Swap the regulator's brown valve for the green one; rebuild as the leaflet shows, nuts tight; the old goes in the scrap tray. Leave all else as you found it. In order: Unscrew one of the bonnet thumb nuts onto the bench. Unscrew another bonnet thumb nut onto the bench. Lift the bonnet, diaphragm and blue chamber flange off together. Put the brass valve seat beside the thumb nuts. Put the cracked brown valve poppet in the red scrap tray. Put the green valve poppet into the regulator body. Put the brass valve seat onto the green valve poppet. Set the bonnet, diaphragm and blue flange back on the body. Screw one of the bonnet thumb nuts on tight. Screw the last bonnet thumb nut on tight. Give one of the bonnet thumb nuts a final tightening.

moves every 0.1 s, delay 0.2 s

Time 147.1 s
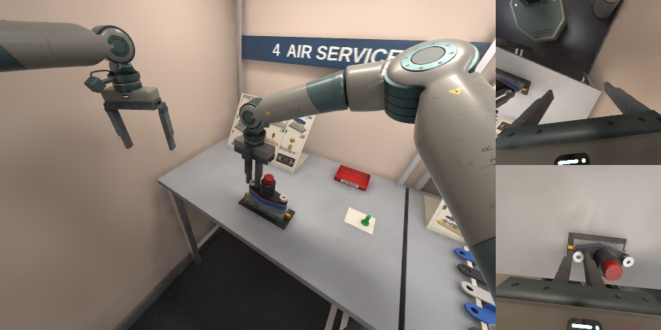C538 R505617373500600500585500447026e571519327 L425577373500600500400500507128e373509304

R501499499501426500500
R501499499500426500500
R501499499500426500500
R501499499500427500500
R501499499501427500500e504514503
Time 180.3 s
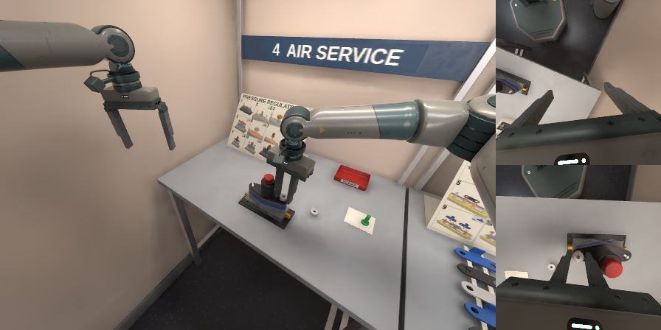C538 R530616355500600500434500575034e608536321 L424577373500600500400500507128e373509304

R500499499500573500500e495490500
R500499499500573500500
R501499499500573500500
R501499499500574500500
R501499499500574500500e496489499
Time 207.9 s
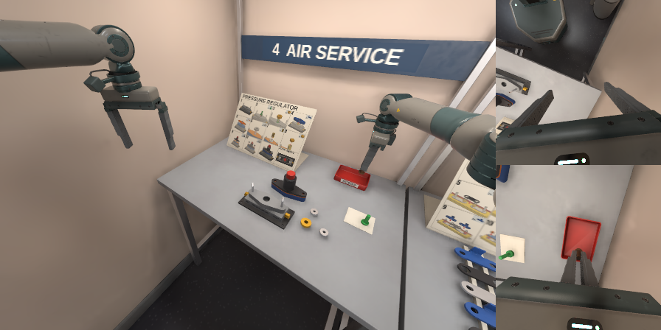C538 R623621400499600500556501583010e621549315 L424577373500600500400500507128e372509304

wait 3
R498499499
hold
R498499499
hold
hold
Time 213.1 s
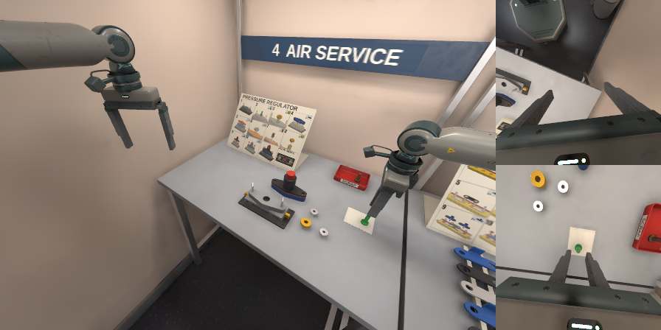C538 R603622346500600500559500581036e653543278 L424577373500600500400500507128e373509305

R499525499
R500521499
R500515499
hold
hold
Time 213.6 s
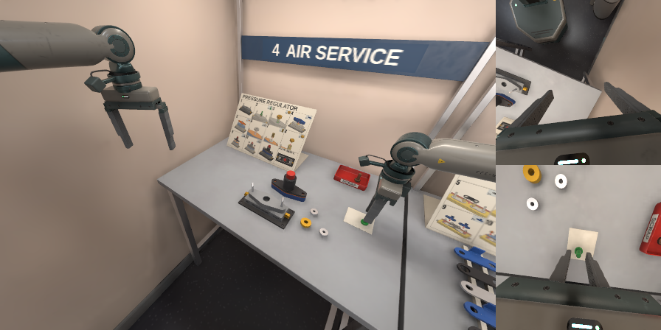C538 R602631346500600500559500581036e653547280 L424577373500600500400500507128e373509305

R499500499
R499499499501500500464
hold
hold
hold
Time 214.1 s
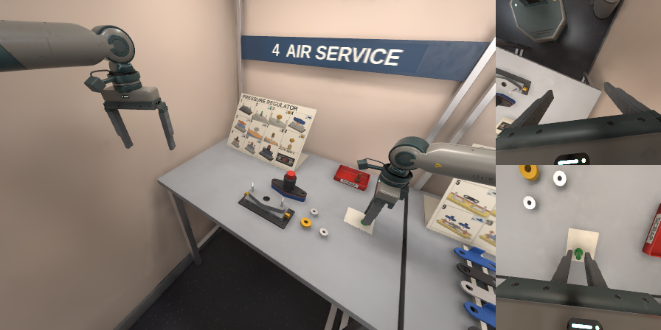C538 R602633346500600500559500581015e653548280 L424577373500600500400500507128e373509305

R500497499
R500489499
R500480499
R499471499
R499468499
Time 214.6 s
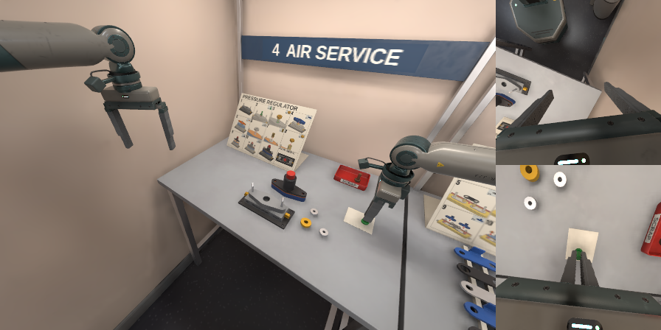C538 R602631346500600501559499581010e653548279 L424577373500600500400500507128e373509305

R499475499
hold
R500495499499500500500
R500498499
hold
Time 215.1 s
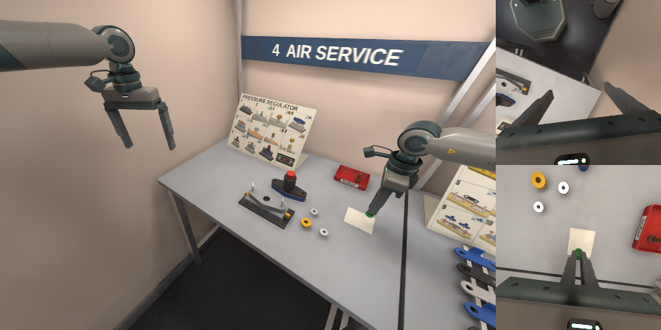C538 R602622346500600500559500581010e653544278 L424577373500600500400500507128e373509305

hold
R488498503e493495511
R475496509e486492522
R455494516e475489537
R439493521e466491548
R428492522e458489553
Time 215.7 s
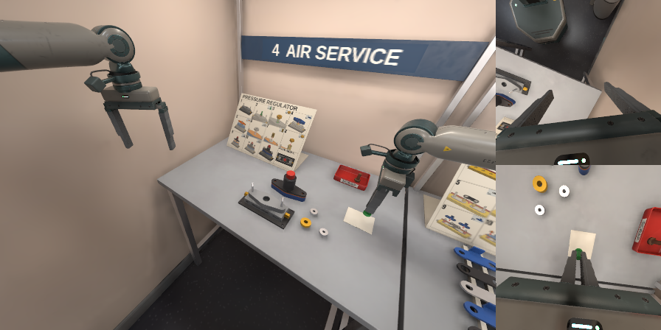C537 R599621347500600500559500581010e651543281 L424576373500600500400500507128e372509305

R423492521e453491554
R421491520501500501500e448489552
R421491518
R420491516
R420491513
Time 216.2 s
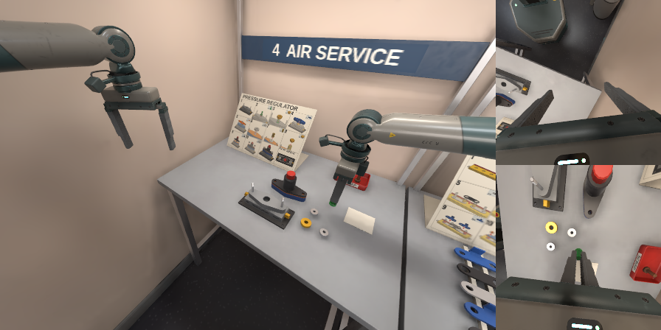C538 R571619357500600500559500581010e635538302 L424577373500600500400500507128e373509305

R420492510
R421492508e435494536
R425494505e436495531
R432497503e442498525
R451507501e458505518
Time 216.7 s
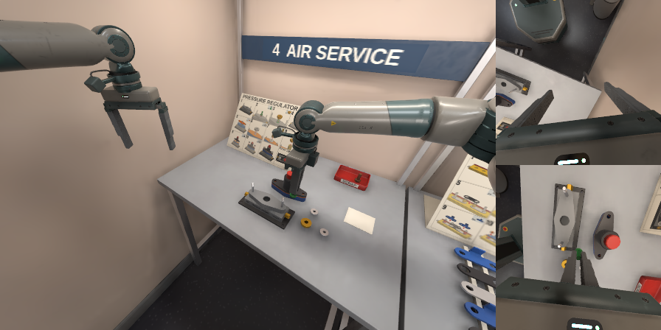C538 R537615363500600500559500581010e610535320 L424577373500600500400500507128e373509304

R471514500
R488513500
R497507499
hold
hold
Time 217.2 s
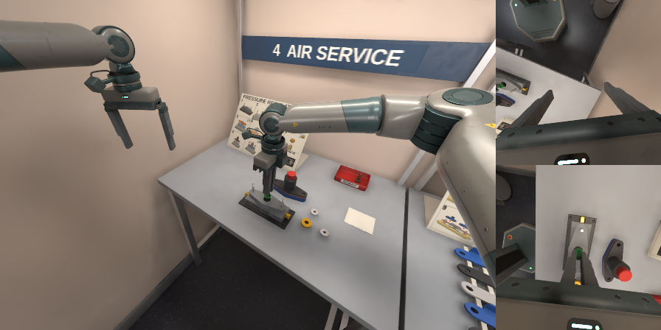C538 R518618364500600500559500581010e594536327 L425577373500600500400500507128e373509304

hold
hold
hold
hold
R502500499
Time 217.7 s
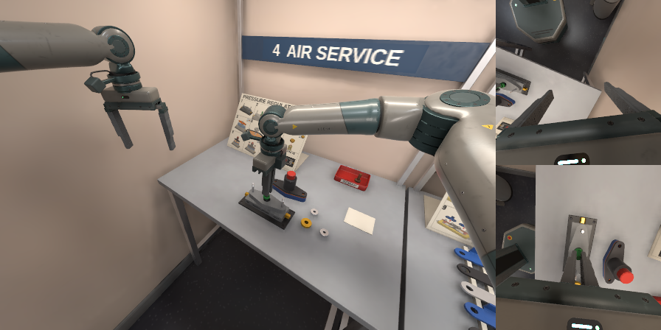C538 R517619364500600500559500581010e593536327 L424577373500600500400500507128e373509304

hold
hold
R502499499
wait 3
R500501499
R500503499
R500508498
R501513498
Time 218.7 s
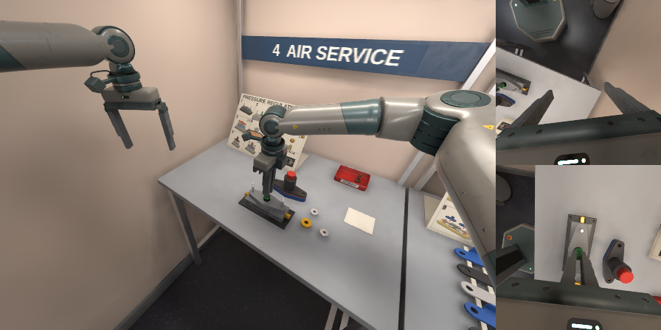C538 R518619364500600500559500581010e594536327 L424577373500600500400500507128e373509304

R501516499
R501515499
R501511499
hold
hold
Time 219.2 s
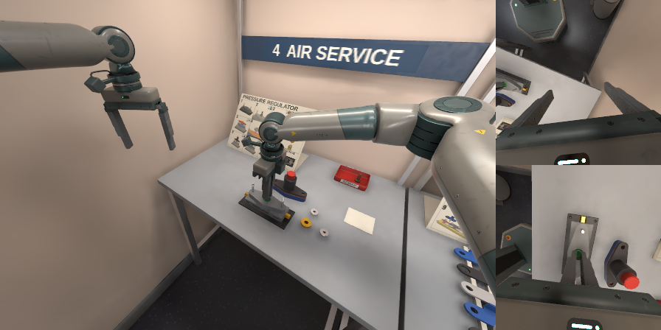C538 R518624364500600500559500581010e593540328 L424577373500600500400500507128e373509304

hold
R501500499500500500520
hold
hold
hold
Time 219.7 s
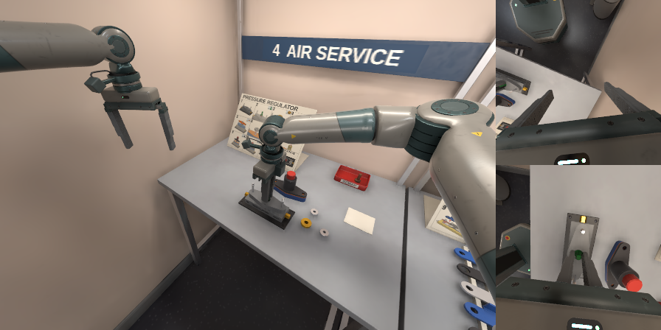C538 R518626364500600500559500581030e593541328 L424577373500600500400500507128e373509304

R500497499
R500489499
R501481498
R505476494
R511478488
R523488477
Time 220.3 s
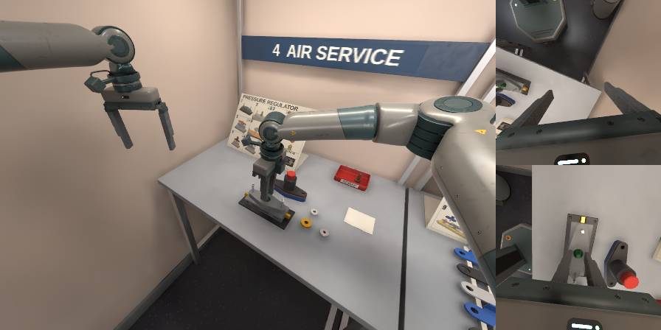C538 R518622364500600500559500581030e593539328 L424577373500600500400500507128e373509304

R535499466500501500524
R549509461
R559512462e556504472
R563513469499500500500e556506469
R560514477e549508470
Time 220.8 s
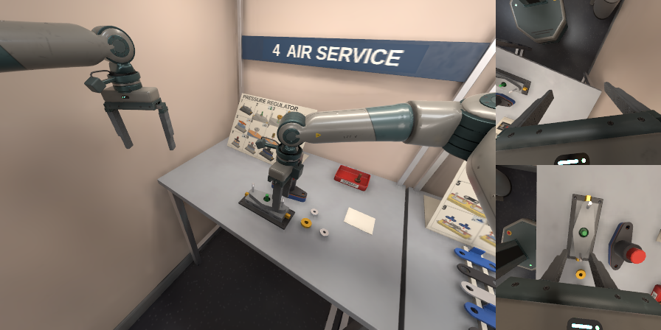C538 R530620353500600501560499580054e606536322 L425577373500600500400500507128e373509304

R545517486
R528519492
R513514496
R505508498
hold
